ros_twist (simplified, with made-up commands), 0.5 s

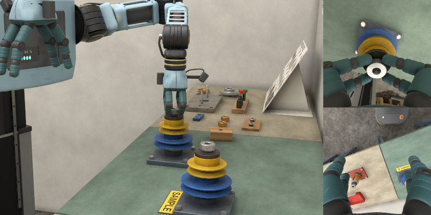R 355 -207 1173, 0 0 -100, 0 100 0, 112, tips 19 -66 131, 19 66 131, -19 66 131, -19 -66 131. L 388 237 983, 0 0 -100, 62 -79 0, 15, tips 19 15 108, 19 -15 108, -19 -15 108, -19 16 108. Base. Camera 1060 -793 1302, -55 80 -23, 82 57 1

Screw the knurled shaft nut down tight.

right_twist: {linear: {x: 0.000, y: 0.000, z: 0.000}, angular: {x: 0.00, y: 0.00, z: 0.00}}
right_gripper: {position: 0.112}
right_thumb: {thumb_x: 0.000, thumb_y: 0.000, thumb_z: 0.000}
right_index: {index_x: 0.000, index_y: 0.000, index_z: 0.000}
right_middle: {middle_x: 0.000, middle_y: 0.000, middle_z: 0.000}
right_ring: {ring_x: 0.000, ring_y: 0.000, ring_z: 0.000}
left_twist: {linear: {x: 0.000, y: 0.001, z: 0.001}, angular: {x: 0.00, y: 0.00, z: 2.24}}
left_gripper: {position: 0.017}
left_thumb: {thumb_x: 0.000, thumb_y: 0.000, thumb_z: 0.000}
left_index: {index_x: 0.000, index_y: 0.000, index_z: 0.000}
left_middle: {middle_x: 0.000, middle_y: 0.000, middle_z: 0.000}
left_ring: {ring_x: 0.000, ring_y: 0.000, ring_z: 0.002}
cmd_vel: {linear: {x: 0.000, y: 0.000}, angular: {z: 0.000}}
